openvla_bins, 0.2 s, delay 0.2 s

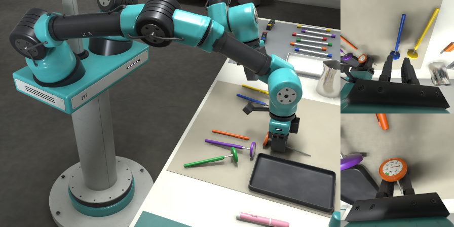R 319 89 1118, 8 83 56, 39 -54 75, 22. L 278 -127 1253, 26 90 35, 70 -42 58, 24. Camera 750, 1 -80 -59

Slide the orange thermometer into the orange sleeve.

128 128 128 128 128 128 37 128 128 128 128 128 128 65
